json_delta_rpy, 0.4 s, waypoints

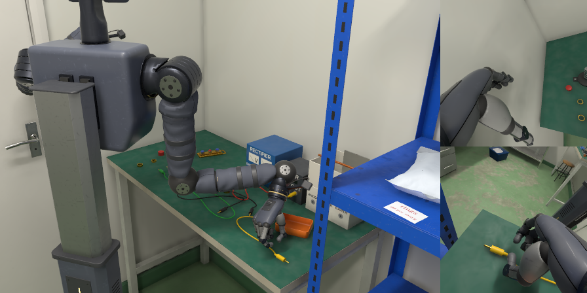R 89 -505 38, -16 -25 -96, -84 55 0, 10, tips 18 29 106, 18 64 108, 7 44 74, -10 40 66, -22 39 59. L 561 253 403, 0 0 -100, -100 0 0, 96, tips 15 12 123, 21 -106 124, 4 -106 125, -13 -107 122, -28 -104 102. Base. Camera -917 -641 785, 88 27 -39, 29 -96 0

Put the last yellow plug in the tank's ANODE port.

{"right": {"position": {"x": -9.1, "y": -19.7, "z": -32.6}, "rotation": {"roll": 0.0, "pitch": 0.0, "yaw": 0.9}, "thumb": {"thumb_x": 0.1, "thumb_y": -0.1, "thumb_z": 0.0}, "index": {"index_x": 0.0, "index_y": -0.2, "index_z": 0.0}, "middle": {"middle_x": 0.0, "middle_y": 0.2, "middle_z": -0.6}, "ring": {"ring_x": 0.0, "ring_y": 0.0, "ring_z": 0.1}, "little": {"little_x": 0.2, "little_y": 0.0, "little_z": 0.0}}, "left": {"position": {"x": -0.5, "y": -0.6, "z": 0.4}}}
